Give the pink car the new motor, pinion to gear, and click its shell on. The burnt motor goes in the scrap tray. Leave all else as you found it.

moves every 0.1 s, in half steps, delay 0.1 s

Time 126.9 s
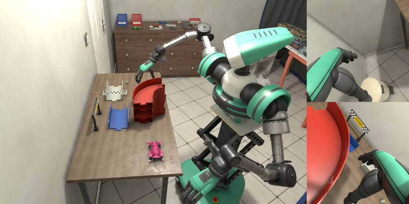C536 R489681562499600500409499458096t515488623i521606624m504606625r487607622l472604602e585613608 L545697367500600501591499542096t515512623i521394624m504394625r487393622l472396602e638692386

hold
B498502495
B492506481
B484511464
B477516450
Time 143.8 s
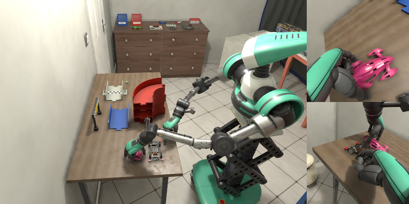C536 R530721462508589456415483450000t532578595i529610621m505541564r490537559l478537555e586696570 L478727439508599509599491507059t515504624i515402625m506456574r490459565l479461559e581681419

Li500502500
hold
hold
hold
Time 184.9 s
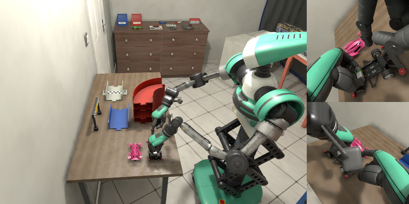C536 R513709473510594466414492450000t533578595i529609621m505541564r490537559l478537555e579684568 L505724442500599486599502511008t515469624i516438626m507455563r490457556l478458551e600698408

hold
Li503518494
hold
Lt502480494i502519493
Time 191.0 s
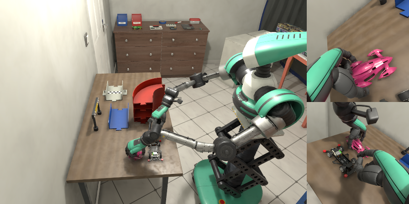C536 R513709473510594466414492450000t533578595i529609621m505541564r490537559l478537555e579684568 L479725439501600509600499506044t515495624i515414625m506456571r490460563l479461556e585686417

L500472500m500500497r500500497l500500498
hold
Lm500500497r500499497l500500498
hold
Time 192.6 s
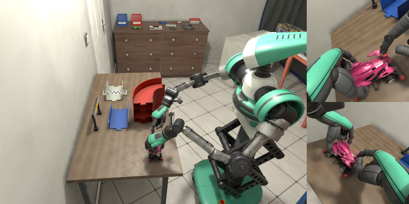C536 R513709473510594466414492450000t533578595i529609621m505541564r490537559l478537555e579684568 L505718442498599511600501507042t515493624i515416625m506455563r490458556l478458551e603699405

hold
hold
hold
L499504498503502498500
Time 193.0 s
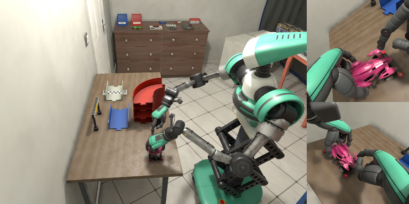C536 R513709473510594466414492450000t533578595i529609621m505541564r490537559l478537555e579684568 L505720442499599511600500507044t515494624i515415625m506455563r490458556l478458551e603700405

L498510497505502497500
L500514496
L501512497
L500512500
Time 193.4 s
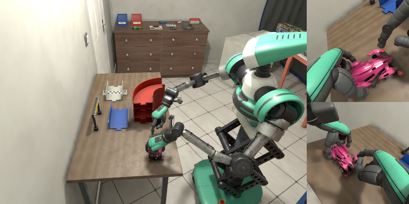C536 R513709473510594466414492450000t533578595i529609621m505541564r490537559l478537555e579684568 L505723442501599514600499506045t515495624i515414625m506455563r490458556l478458551e604700405

L500512500
L500510500
L500506500
L500504500
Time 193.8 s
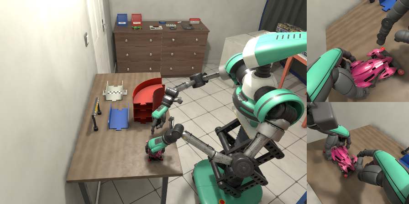C536 R513709473510594466414492450000t533578595i529609621m505541564r490537559l478537555e579684568 L505725442500599514600499506045t515495624i515414625m506455563r490458556l478458551e605701405

Lt499490500i501510500r500499500
hold
hold
R506510478498502501500
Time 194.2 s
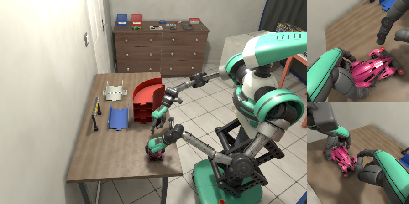C536 R513709473510594466414492450000t533578595i529609621m505541564r490537559l478537555e579684568 L505725442500599514600499506045t514495624i515414625m506455563r490457556l478458551e605701405

R512520457497502499500
R516526446496502497500
R514526447
R512528459497502499500
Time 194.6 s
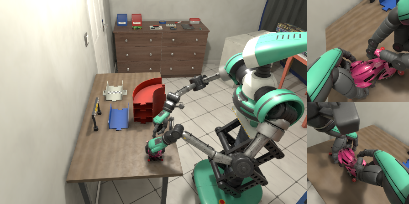C536 R516714462511593464413491451000t533578595i529609621m505541564r490537559l478537555e578688561 L505725442500599514600499506045t514495624i515414625m506455563r490457556l478458551e605701405

R507530476
R503528489
R501522497
R501520502
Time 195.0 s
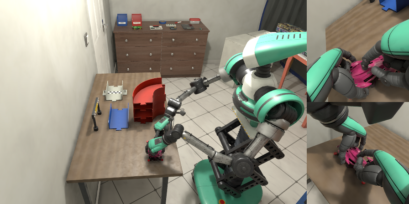C536 R517720459511592463413491452000t533578595i529609621m505541564r490537559l478537555e579690559 L505725442500599514600499506045t514495624i515414625m506455563r490457556l478458551e605701405

R501522502i499500500
R501528502
R501532502
R498538501 Lt503491500
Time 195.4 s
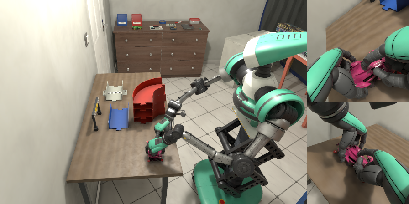C536 R517722459509592461413488452000t533578595i533613619m505541564r490537559l478537555e580691559 L505725441500599514600499506045t513494624i514413625m506455563r490457556l478458551e605701405

R498540501i495497502
R499536503i494496503
R499530503i493493504
R498512501i491491504
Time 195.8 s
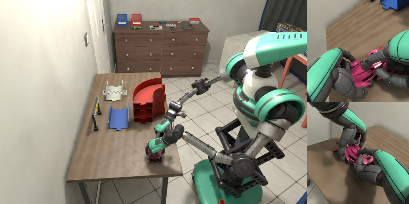C536 R517723459507591459413485453000t533578595i536616618m505541564r490537559l478537555e582692560 L506725441500599513600499506045t512493624i514412625m506455563r490457556l478458551e605701405

R497492499i490491504
R497478499i491491504 L498498505
R500470500i491491504e482478496
R500476500
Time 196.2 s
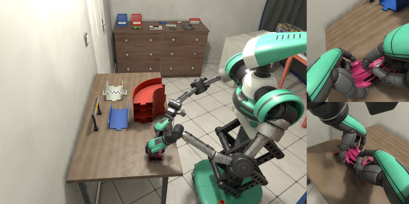C536 R516719459510592462413490452000t533578595i525607623m505541564r490537559l478537555e580690560 L505725442501599514600499506045t515495624i515413625m506455563r490457556l478458551e605701405

Ri501501500
Ri505505498
Ri505505498
R500496504
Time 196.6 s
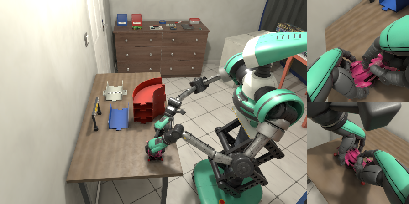C536 R516718459511592463413491452000t533578595i527608622m505541564r490537559l478537555e579689559 L505725442500599514600499506045t515495624i515413625m506455563r490457556l478458551e605701405

R496486521 L500496500
R489474538501500502500
R488470548504500503500 L500494500
R488470548 L500494500
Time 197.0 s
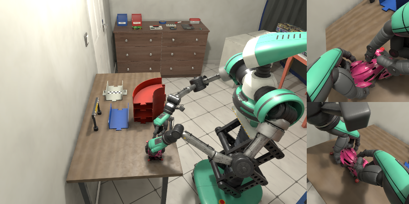C536 R515713466510593464413491452000t533578595i528610622m505541564r490537559l478537555e579687564 L505725442500599514600499506045t515495624i515413625m506455563r490457556l478458551e605700405

R490474540503500501500 L500494500
R491482530 L500494500
R494490515 Lt499490501
hold
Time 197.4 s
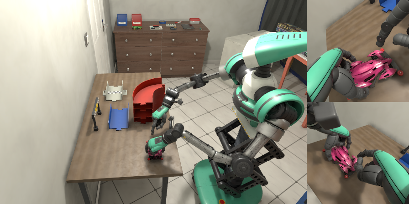C536 R513709473509593465413491452000t533578595i528610622m505541564r490537559l478537555e579685568 L505724442500599514600499506046t515495624i515414625m506455563r490457556l478458551e604700405

hold
R502500499
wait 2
L500502500t502479498i501520498m500500502r500500501l501501501
L500504500t504464495i503534494l501501502
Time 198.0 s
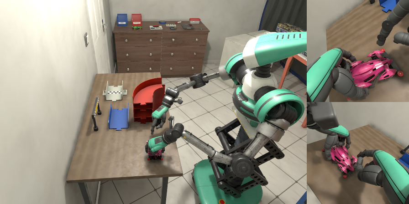C536 R513709472509593466413491452000t533578595i528610622m505541564r490537559l478537555e579685568 L505724442500599514600499506046t514495625i515414625m506455563r490457556l478458551e604700405

L503506501t505454490i505543489m500500501l500500501
L503504501t503467495i503531494
L500502500t500489500i499507500
Lt500502500i498494501
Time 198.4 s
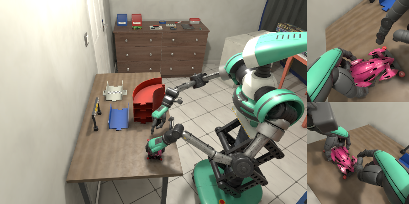C536 R513709472509593466413491452000t533578595i528610622m505541564r490537559l478537555e579685568 L505725442500599514600499506040t514493624i518420624m506455564r490457557l478459552e605701405

Lt500502500i498494501
Lt500502500i499496500
Lt500502500i499497500
Lt501506500i500492500m500500501r500501501l501501501
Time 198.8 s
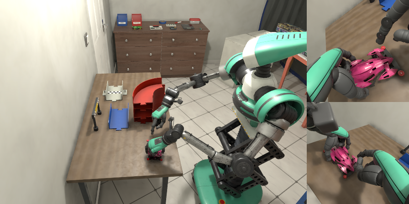C536 R513709472509593466413491452000t533578595i528610622m505541564r490537559l478537555e579685568 L505725442500599514600499506047t514496624i515413625m506455564r490457557l478458552e605701405

Lt501508500i500489500m500501505r500501502l500500501
Lt501505500i500492500m500500506r500503504l501502503
Lt500501500i500498500m500500506r500503504l500502506
Lt500499500m500501505r500501506
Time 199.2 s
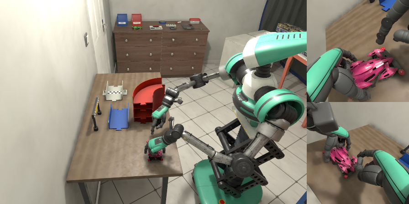C536 R513709472509593466413491452000t533578595i528610622m505541564r490537559l478537555e579685568 L505725442500599514600499506060t515504624i515402625m506456568r490459559l478459553e605701405

Lm500501504r500499504
Lr500499503l501500502
hold
hold
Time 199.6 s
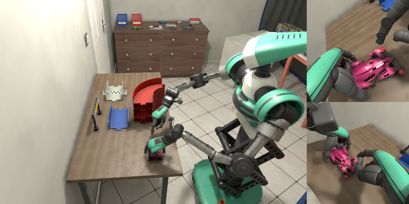C536 R513709472509593466413491452000t533578595i528610622m505541564r490537559l478537555e579685568 L505725442500599514600499506058t515503624i515403625m506456574r490460565l479461559e605701405

R523484505 L502470499497500499500
R545468512501500502500 L507438496
R553462514 L525420484496498500500
R552464512 L544420469496498500500
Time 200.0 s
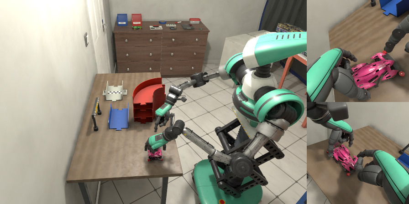C536 R520704474508594466413490452000t533578595i528610622m505541564r490537559l478537555e581685573 L507714440500599512600499506058t515503624i515403625m506456574r490460566l479461559e603698403

R544470510 L549432461496500500500
R533478507 L548448462
R518488504 L538464470497500499500
L527474478
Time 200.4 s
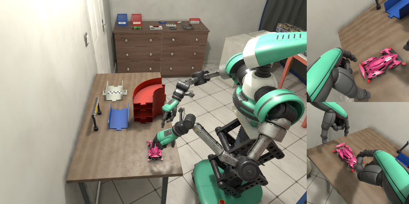C536 R528699476508594466413490452000t533578595i528610622m505541564r490537559l478537555e583684576 L517702433499600509600500507058t515503624i515403625m506456574r490460566l479461559e607697396

L514486488
hold
hold
hold
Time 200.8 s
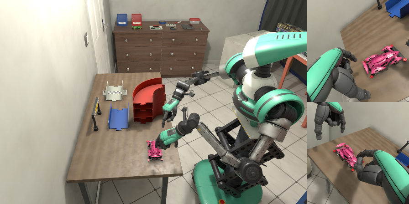C536 R528699476509594466413491452000t533578595i528610622m505541564r490537559l478537555e583684576 L519700431499600509600500507058t515503624i515403625m506456574r490460566l479461559e608697395

hold
hold
hold
hold
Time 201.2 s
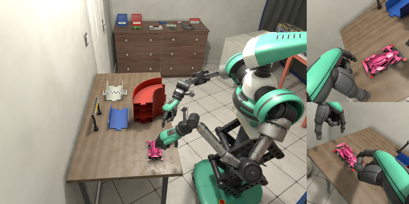C536 R528699476509594466413491452000t533578595i528610622m505541564r490537559l478537555e583684576 L519700431500600509600500507058t515503624i515403625m506456574r490460566l479461559e607697395

hold
hold
hold
hold
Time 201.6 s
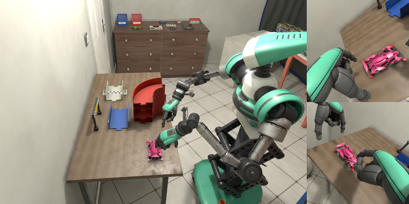C536 R528699476509594466413491452000t533578595i528610622m505541564r490537559l478537555e583684576 L519700431500600509600500507058t515503624i515403625m506456574r490460566l479461559e607697395

done
